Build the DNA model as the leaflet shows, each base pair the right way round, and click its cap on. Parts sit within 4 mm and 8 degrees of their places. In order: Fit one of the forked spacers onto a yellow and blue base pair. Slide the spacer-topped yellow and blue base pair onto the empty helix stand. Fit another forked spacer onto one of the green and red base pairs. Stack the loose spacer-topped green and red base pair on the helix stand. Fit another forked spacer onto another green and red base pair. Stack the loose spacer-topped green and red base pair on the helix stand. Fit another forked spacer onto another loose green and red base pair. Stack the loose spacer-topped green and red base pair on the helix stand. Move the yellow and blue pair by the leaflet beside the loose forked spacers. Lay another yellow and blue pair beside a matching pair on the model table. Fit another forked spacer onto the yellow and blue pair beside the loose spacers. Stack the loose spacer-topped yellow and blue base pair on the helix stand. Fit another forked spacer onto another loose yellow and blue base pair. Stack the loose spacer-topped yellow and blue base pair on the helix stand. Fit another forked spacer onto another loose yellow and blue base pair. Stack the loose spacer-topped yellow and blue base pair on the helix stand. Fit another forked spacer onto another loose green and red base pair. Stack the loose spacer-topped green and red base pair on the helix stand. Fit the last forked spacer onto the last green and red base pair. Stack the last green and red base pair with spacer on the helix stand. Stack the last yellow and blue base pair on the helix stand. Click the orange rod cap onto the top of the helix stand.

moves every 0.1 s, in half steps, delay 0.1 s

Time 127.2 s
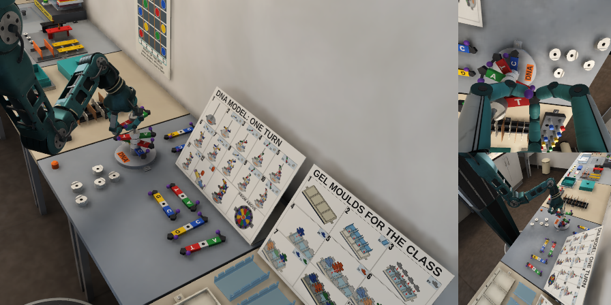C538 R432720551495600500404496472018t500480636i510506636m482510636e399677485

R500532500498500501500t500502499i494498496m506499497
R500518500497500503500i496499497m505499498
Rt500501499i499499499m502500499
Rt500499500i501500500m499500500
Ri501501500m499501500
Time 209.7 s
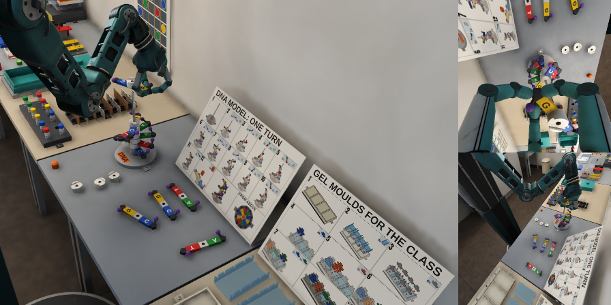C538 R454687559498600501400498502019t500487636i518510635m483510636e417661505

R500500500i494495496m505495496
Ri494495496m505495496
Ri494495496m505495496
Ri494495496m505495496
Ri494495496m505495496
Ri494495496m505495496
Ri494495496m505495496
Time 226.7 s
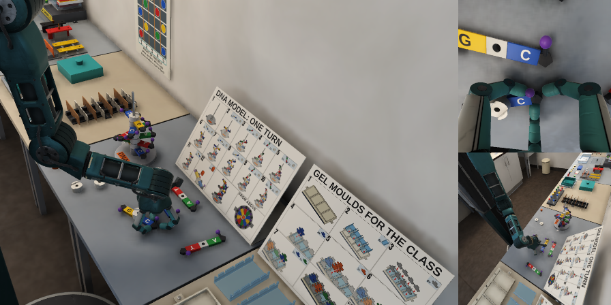C538 R466754485500600500530500404028t500478637i519511636m481511636e411670468

Rt500498500i496498500m499500500
Ri496498500
Ri496498500
Ri496498500
Ri496498500
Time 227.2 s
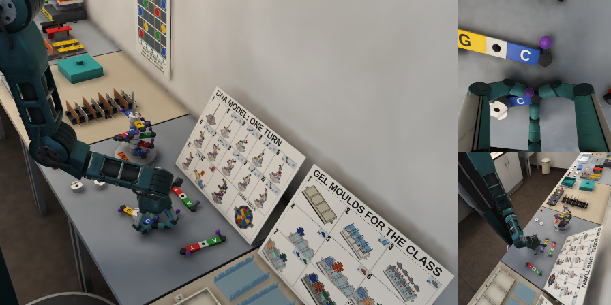C538 R466754485500600500530500404024t500477637i514508636m481511637e411670468

Rt500501500i499500500
Rt500504498i498499498m503498498
Rm504498498
Ri497499498
R500494500500498500500t500503499i497498498m504498498
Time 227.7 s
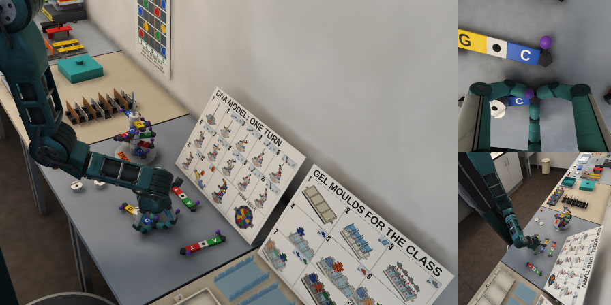C538 R466754485500600500530500404020t500479636i511506636m482510636e411670468

R499486498501496502500i496498498m504498498
R500482497t500504499m505497498
R502482499501498502500
Rt500504498i496498497
R500496500m505497497
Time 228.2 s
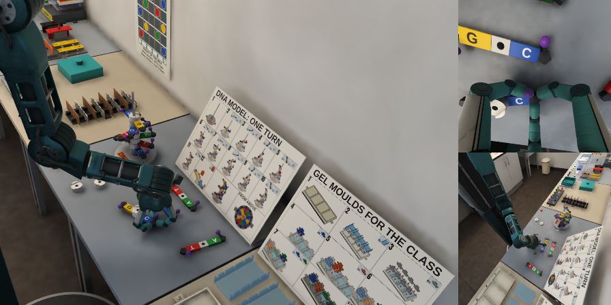C538 R466751484499600501532501405019t500480637i511506636m482510636e410670468

Ri495497497
hold
R500498500m506497497
R500492500
R500482500t500504497i495497496
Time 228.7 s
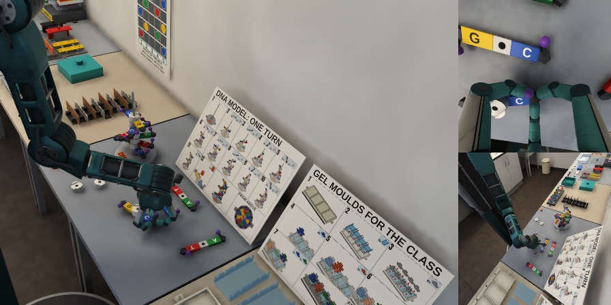C538 R466750484499600501532501405019t500480637i511506636m482510636e410671468

R500468503m506497496
R498458507500498500500m507497496
R495454519m507497496
R494456534500496500500
R494450549500494500500i494497496m507497496
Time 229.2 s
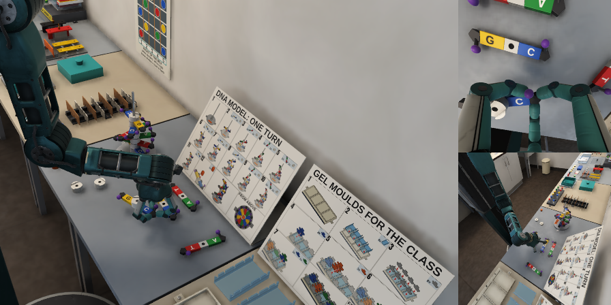C538 R466742486499600501533501406019t500480636i511506636m482510636e407671468

R493442563501494502500m507497496
R489432574501492502500m507497496
R488426583500492500500m507497496
R488424586500490500500m507497496
R488424586501490502500m507497496
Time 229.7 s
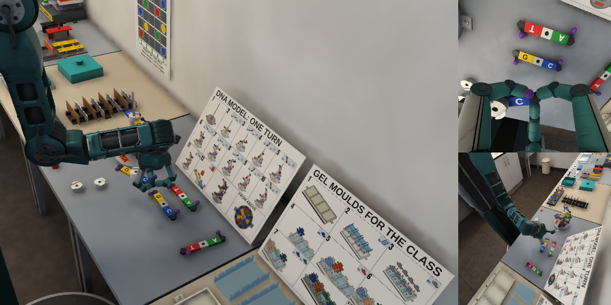C538 R463726503499600500538501408019t500480636i511506636m482510636e407671469

R488424586501492502500i494497496m508497496
R488424586501492502500i494497496m508497496
R488424586501492502500i494497496m508497496
R488424586501490502500i494497496m508498496
R489428587501490502500i494497496m508498496
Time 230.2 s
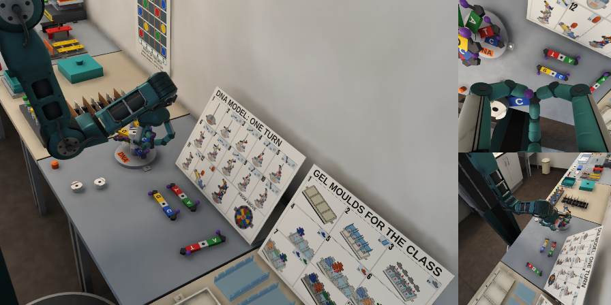C538 R460706525499600500546501411019t500480636i511506636m482510636e416669476

R488430588501492502500i494497496m508498496
R488436588500492500500i494497496m508498496
R486444587500492500500i494497496m508498496
R488460580503494500500i494497496m508498495
R491474567503496500500i494497496m508498496
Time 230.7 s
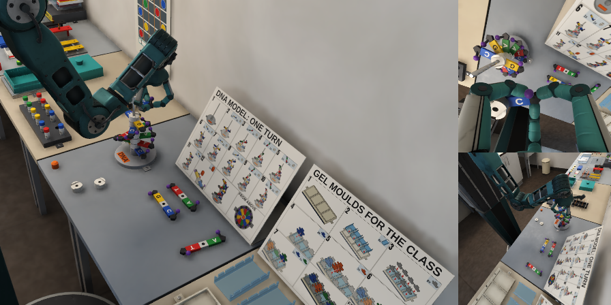C538 R456689548499600500553500415019t500480636i511506636m482510636e426664492

R494488549i494497496m508498496
R495498535500498500500i494497496m508498496
R497508518i494497496m508498496
R499512508i494497496m508498496
R500510500i494497496m508498496
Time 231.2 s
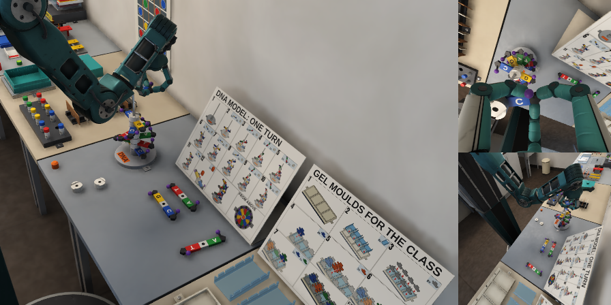C538 R455686560499600500555501416019t500480636i511506636m482510636e429660500

R500504500i494497496m508498496
Ri494497496m508498496
Ri494497496m508498496
Ri494497496m508498495
Ri494497496m508498495
Ri494497496m508498495
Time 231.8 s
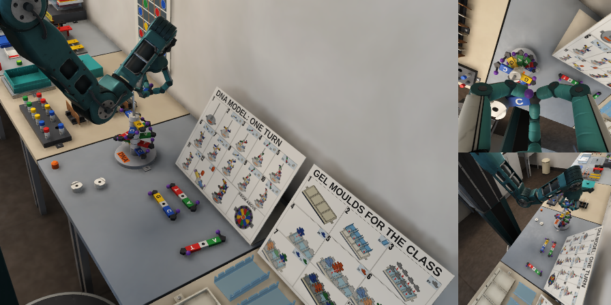C538 R455688560499600500555501416019t500480636i511506636m482510636e428661499

Rt500504498i494497496m508498496
Ri494497496m508498496
Ri493497496m508498496
Ri493497496m508498496
R500504500i493497496m508498496
R500508500499498498500i493497496m508498496
R499510498i493497495m508498495
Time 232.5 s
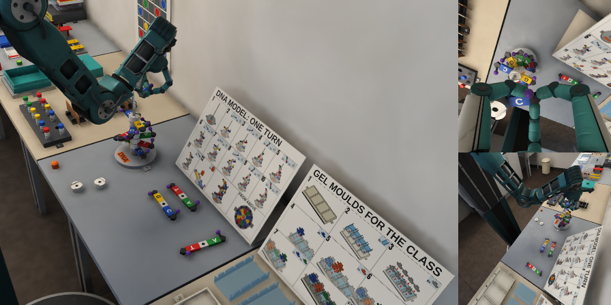C538 R455688560499600500555501416019t500480636i511506636m482510636e428661499

R499510498500500497500i493497495m509498495
R500510500i493497495m509498495
R500510500i493497495m509498495
R500508500i494497495m509498495
R500506500m509498495
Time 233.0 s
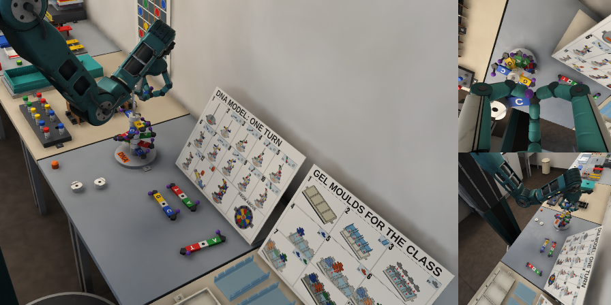C538 R455691560501600500555500416019t500480636i511506636m482510636e427661498

Rm509498495
Ri493497495m509498495
Ri493497495m509499495
Ri493497495m509499495
Ri493497496m509499495
R500506500i493497496m509499496
R500512500i493497495m509499495
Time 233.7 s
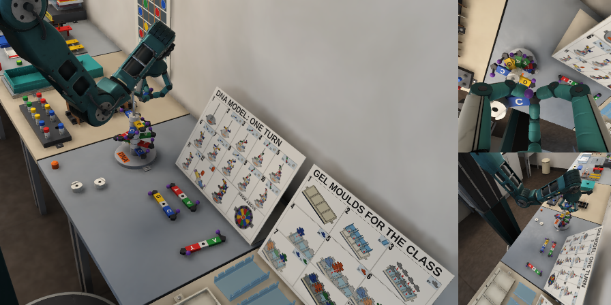C538 R455692560501600500555500417019t500480636i511506636m482510636e427661498

R499516498i493497495m509499495
R500518500i493497495m509499495
R500524500i493498495m509499495
R500532500i493498495m509499495
R500548500t500503498i493498496m509499495
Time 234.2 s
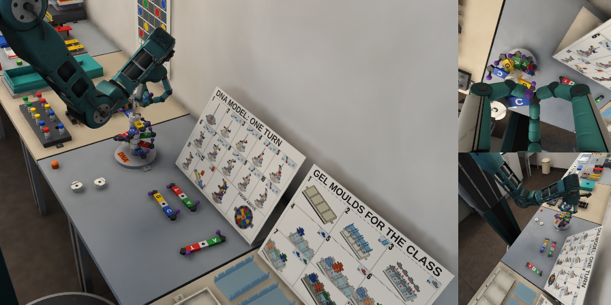C538 R455697560501600500555500417019t500480636i511506636m482510636e426662497

R500560500500498500500i493498496m509499496
R500558500i493498496m509499496
R500546500i493498495m509499495
R500532500500500497500i493497495m509499495
R500518500499500496500t500503499i495498497m507499497
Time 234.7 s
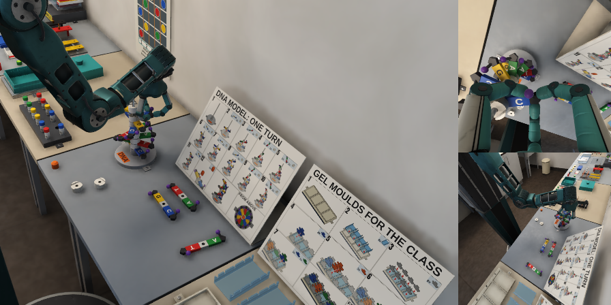C538 R455710560501600500556499417019t500480636i511506636m482510636e424664495

R500508500t500501500i498499499m502500499
R500502500499500498500t500499500i501500500m499500500
Rt500499500i501501500m499501500
R500498500t500498500i502501500m498501500
Rt500497500i502501500m498501500
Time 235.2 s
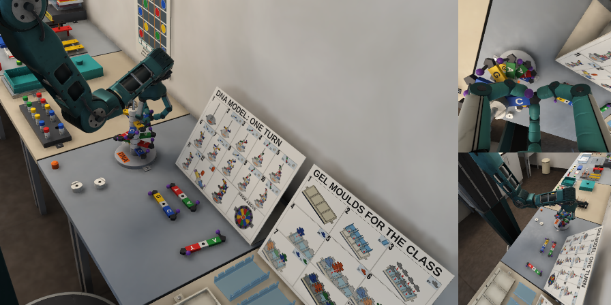C538 R455712560503600499556497417021t500479637i512507636m481511636e423664494

Rt500494500i506504500m495503500
Rt500490500i514508500m492505501
Rt500493499m494504500
Rt500497500m497502500
hold
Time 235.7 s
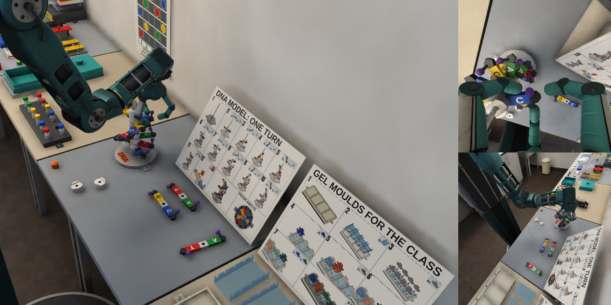C538 R455712560503600499556497417043t500469636i524514636m474515636e423664494

Rt500501500
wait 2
R500488500t500499500i501501500
R500476500
R503466500
R507464496
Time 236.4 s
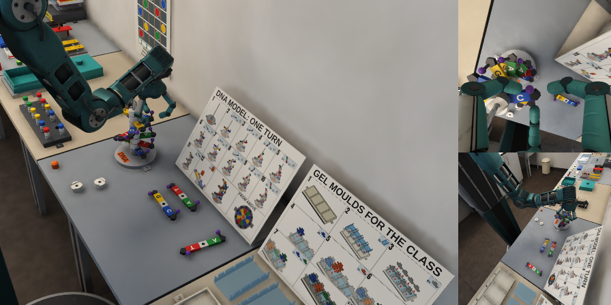C538 R455709560503600499556497417045t500469636i527516636m473515636e423664495

R523474494
R535486486
R529496476500496500500
R513502463500490500500
R488514445500484500500
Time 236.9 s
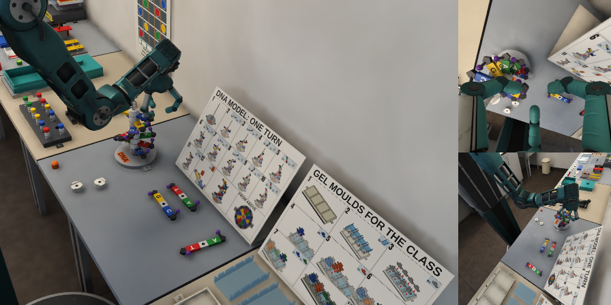C538 R460704557503600499556498417046t500469636i527516636m473515636e427663495

R469524432501478502500
R450544424500472503500
R437558427498468501500
R429570437498468501500
R424574446498470501500
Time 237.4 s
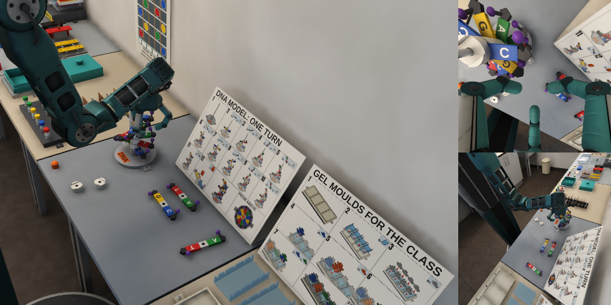C538 R452712541502600500572499431046t500469636i527516636m473515636e418668483

R422576456500470503500
R420576460500470503500
R418576464498470501500
R419574468500470500500
R429564473501474502500
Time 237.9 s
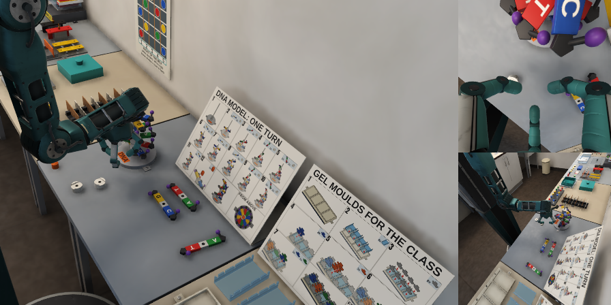C538 R431732529501600500588499453046t500469636i527516636m473515636e404671470

R442554480500478503500
R464542488500486503500
R482530494500494500500
R495516497
hold
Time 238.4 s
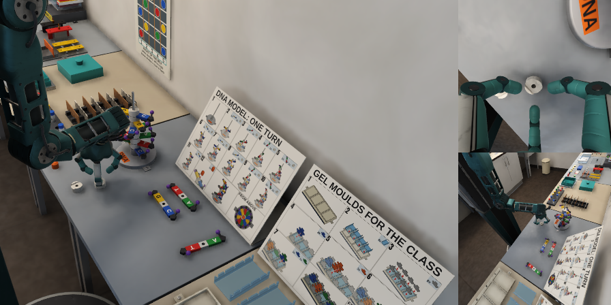C538 R419745524500600500595500468046t500469636i527516636m473515636e401671465

hold
hold
hold
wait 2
R500508503500496500500
R500520503500494500500
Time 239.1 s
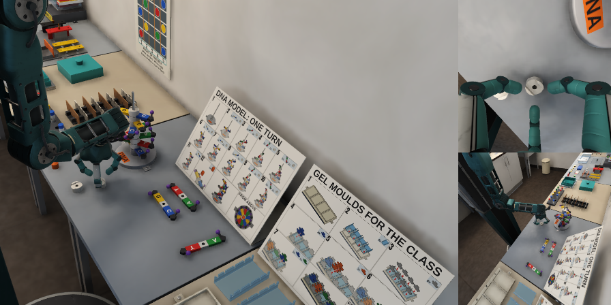C538 R418746524500600500595500468046t500469636i527516636m473515636e401671464

R500528503500494500500
R500530500t500501500i498499500m502499500
R500524500t500504500i496498500m504498500
R500516500m504498500
R500508500t500505500i496498500m504498500
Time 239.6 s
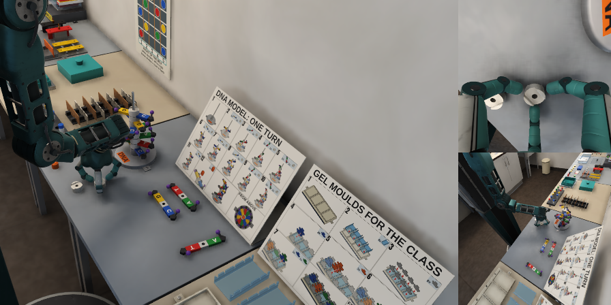C538 R418752524500600500596500472041t500471636i525514636m476514636e402671467

Rt500504500i496498500m504498500
Rt500503500i496498500m504498500
Rt500503500i496498500m504498500
Rt500500501i496498500m501500500
Rt500500499i498499499m502499499
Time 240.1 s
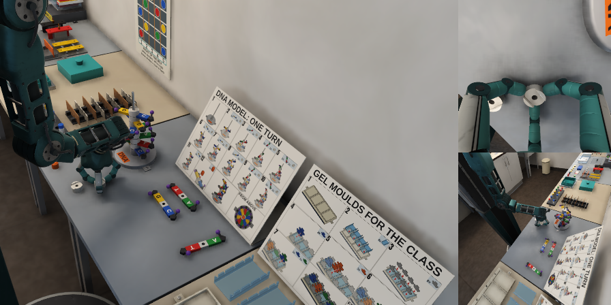C538 R418753524500600500596500472031t500476637i520512637m480512637e402671467

Rt500502498i496498497m505497497
Rt500504497i495497496m506496496
R500498500t500502499i497498498m504497498
R500488500t500502499
R502476499
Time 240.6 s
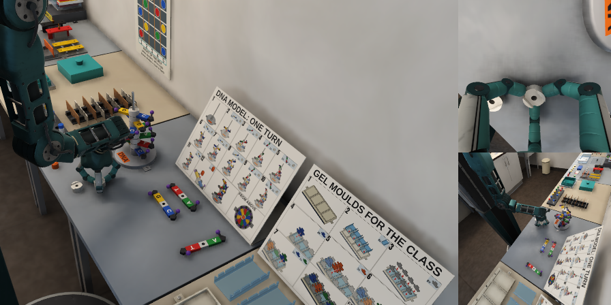C538 R418752524500600500596500472029t500476636i519511635m481511636e402671467

R503464497500502500500m504497498
R511460494500504500500
R523472484500510500500i497498498m504497497
R539486472500518500500m504497497
R561496460500530500500t500503498i496497498m504497497
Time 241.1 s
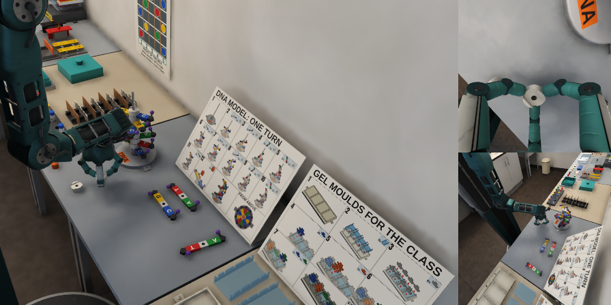C538 R422745522500600500594500467029t500476636i519511635m481511636e401671465

R579500448500538500500i496497498
R589502439500542500500m505496497
R595502436500544500500t500503498i495497497m505496497
R597502435497546500500m505496497
R597502435497546500500m505496497
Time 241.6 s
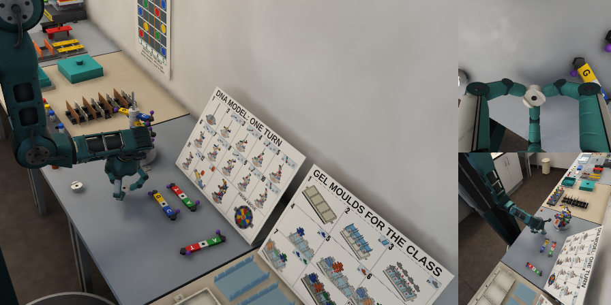C538 R443744508499600501577501436029t500476635i519511635m481511635e400671466

R597502435499546498500t500503499m505496497
R598502434499544498500
R598502434499544498500
R598502434497546500500
R597502435497546500500i496496498m505496497
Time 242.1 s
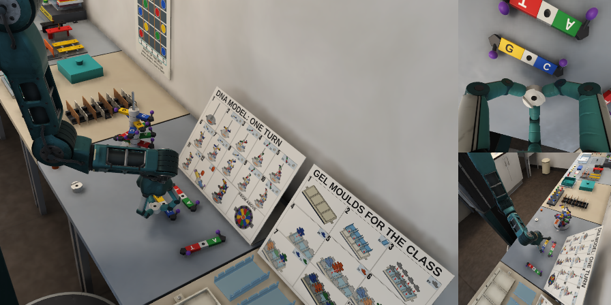C538 R468745491499600501546501411029t500476635i519511635m481511635e411670469

R598502437499546498500i496496498m505496497
R597500435499546498500i496496498m505496497
R595500436499544498500i496496497m505495497
R582500445499538498500i496496497m505495497
R568500454499532498500i496496497m505495497
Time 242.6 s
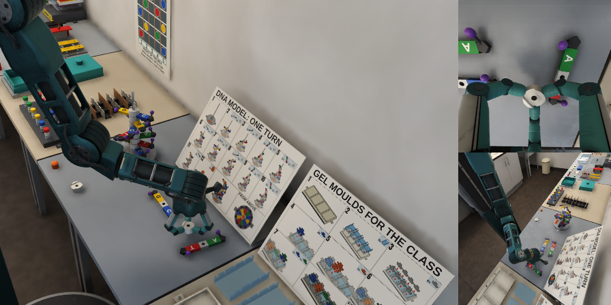C538 R493745475499600501507501400029t500476635i519511635m481511635e431666465

R548500468499522498500i496496498m505495497
R530500480499514498500i496496498m505495497
R512500493i496496498m505495497
Ri496496497m504495497
Ri496496497m504495497
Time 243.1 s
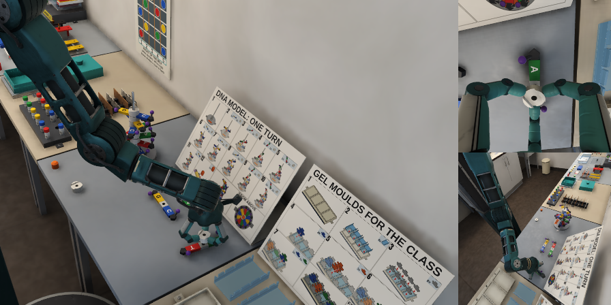C538 R502746468500600500492500400029t500476635i519511635m481511636e441662461

R500500500500500500500i496496497m504495497
Ri496496498m504495497
Ri496496498m504495497
Rt500504498i496496498m504495497
Ri496496498m504495497
